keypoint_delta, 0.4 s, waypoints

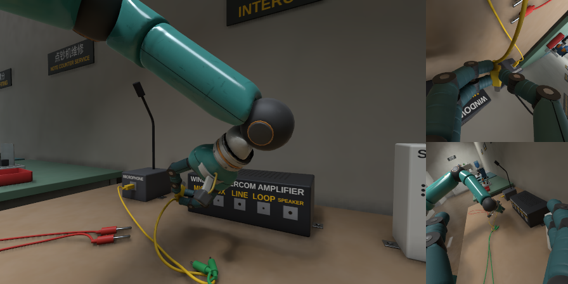R 372 -137 138, -76 7 64, 63 29 72, 126, tips 0 -75 146, 12 74 147, -12 74 147. L -65 117 423, -59 56 58, -75 -65 -14, 5, tips 0 10 142, 12 -12 145, -12 -13 146. Base. Head 29 2. Camera 207, 0 3 100, 100 0 0

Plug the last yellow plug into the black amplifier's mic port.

R500500500 L516541526483453510461456500t500479488i500519492m500521491 B500500500
